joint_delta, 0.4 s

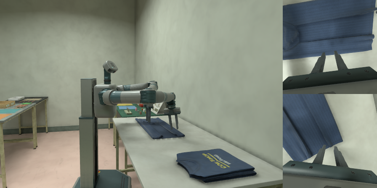R joints 99 45 -101 106 -93 78 -7, 634 -245 79, 17 2 -99, 92 -37 15, 36. L joints 99 8 -94 116 97 -84 121, 431 -60 97, 0 1 -100, 24 -97 -1, 38. Torso joints 612. Base. Camera 304 -1769 520, 4 99 -11, 100 -3 1

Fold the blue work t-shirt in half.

R496458505416548524655505 L496405501381500501475504 B500500500
